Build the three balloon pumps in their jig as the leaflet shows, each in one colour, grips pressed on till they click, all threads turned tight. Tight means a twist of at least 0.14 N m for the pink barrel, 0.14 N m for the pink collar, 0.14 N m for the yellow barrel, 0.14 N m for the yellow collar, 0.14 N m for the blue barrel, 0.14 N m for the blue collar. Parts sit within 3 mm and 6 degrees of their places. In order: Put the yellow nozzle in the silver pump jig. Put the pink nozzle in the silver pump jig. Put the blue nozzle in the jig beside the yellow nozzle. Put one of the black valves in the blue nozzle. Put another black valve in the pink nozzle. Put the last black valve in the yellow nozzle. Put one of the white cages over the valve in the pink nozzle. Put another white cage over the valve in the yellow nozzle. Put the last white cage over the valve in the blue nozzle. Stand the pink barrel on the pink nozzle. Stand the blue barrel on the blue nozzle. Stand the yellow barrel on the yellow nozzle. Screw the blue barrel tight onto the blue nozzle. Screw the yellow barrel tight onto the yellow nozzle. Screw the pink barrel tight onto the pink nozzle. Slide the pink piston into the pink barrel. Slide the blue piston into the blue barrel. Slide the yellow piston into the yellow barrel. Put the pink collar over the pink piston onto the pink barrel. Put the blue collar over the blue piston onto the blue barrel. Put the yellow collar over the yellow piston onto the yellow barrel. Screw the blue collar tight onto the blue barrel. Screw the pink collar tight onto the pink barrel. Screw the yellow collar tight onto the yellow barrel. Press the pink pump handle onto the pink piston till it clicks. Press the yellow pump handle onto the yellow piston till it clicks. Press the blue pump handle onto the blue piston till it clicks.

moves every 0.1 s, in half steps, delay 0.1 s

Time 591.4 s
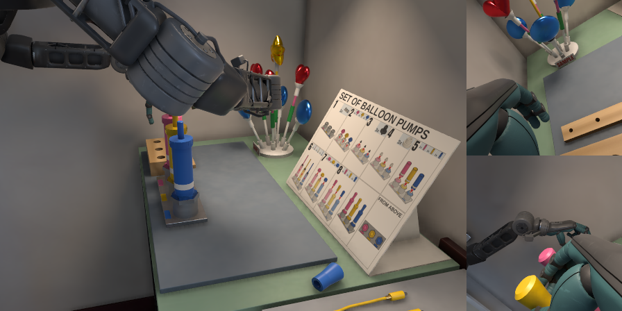C523 R465566486404525493492500600022t515526624i522565625m505562625r490543556e479529389 L441601565500600500410500456061t515491625i523416626m506415626r490460566e334535530

R500514500
R500512500
R500512500
R500512500
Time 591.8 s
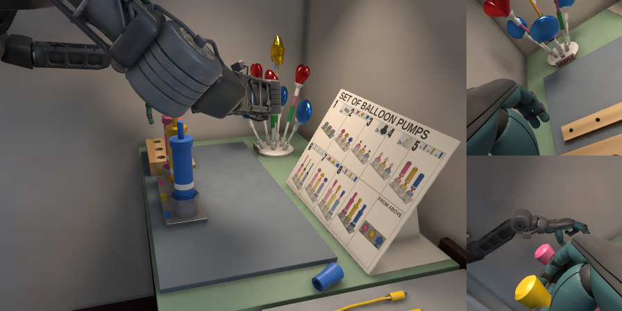C523 R465569486404525493492500600022t515526624i522565625m505562625r490543556e478529390 L441601565500600500410500456061t515491625i523416626m506415626r490460566e334535530

R500512500
hold
R500500500
hold
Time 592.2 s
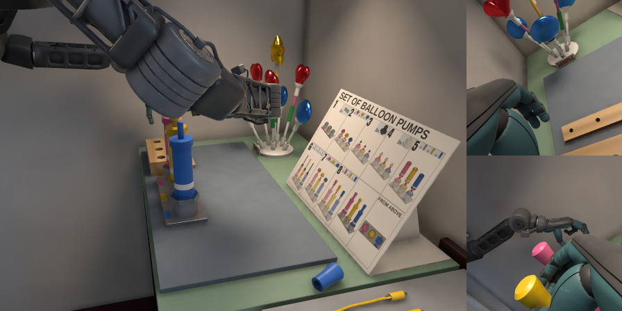C523 R466570486404525493492500600022t515526624i522565625m505562625r490543556e478530391 L441601565500600500410500456061t515491625i523416626m506415626r490460566e334535530

hold
hold
Rt503540482
hold
hold
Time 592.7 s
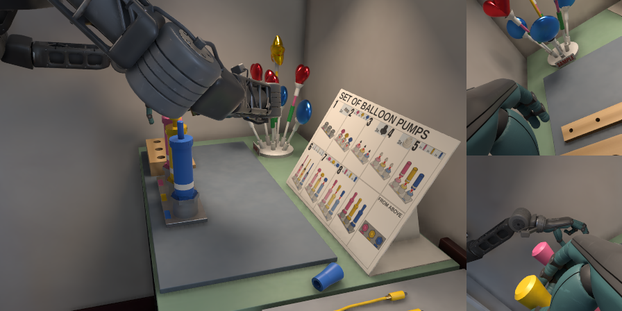C523 R465570486404525493492500600022t515526624i522565625m505562625r490543556e478530390 L441601565500600500410500456061t515491625i523416626m506415626r490460566e334535530

R500504500
R500508500
R500514500
R499518497
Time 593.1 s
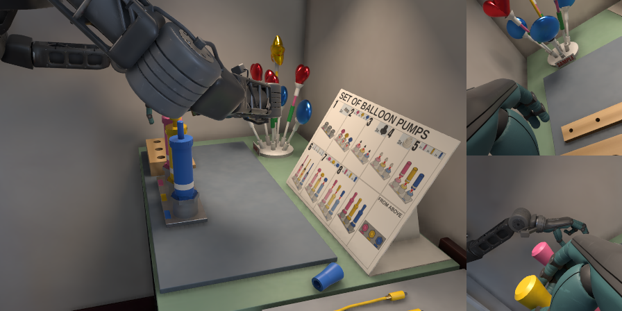C523 R466570486404525493492500600022t515526624i522564625m505562625r490543556e478530391 L441601565500600500410500456061t515491625i523416626m506415626r490460566e334535530

R497520496
R497522496
R497522496t503541481
hold
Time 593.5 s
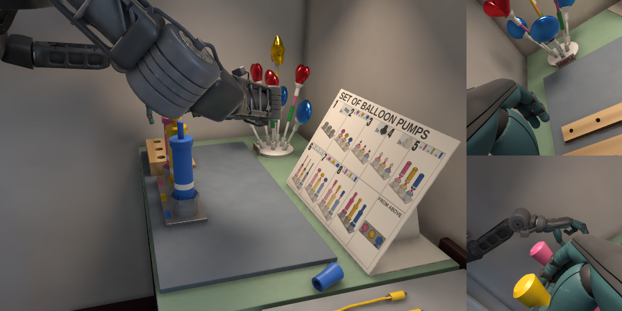C523 R466571486403525493492499600021t518527624i523565625m506562625r490543556e477531392 L442601565500600500410500456061t515491625i523416626m506415626r490460566e334535530

hold
R498500499500500500500
hold
hold
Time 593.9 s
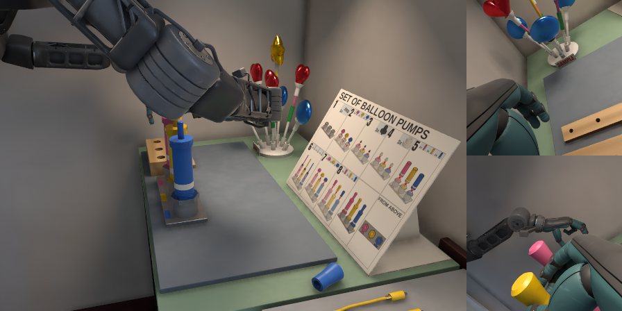C523 R466571486403525493492499600021t520527624i522564625m505562624r490543556e477531392 L442601565500600500410500456061t515491625i523416626m506415626r490460566e334535530

hold
hold
R500500500500500500500
hold
hold
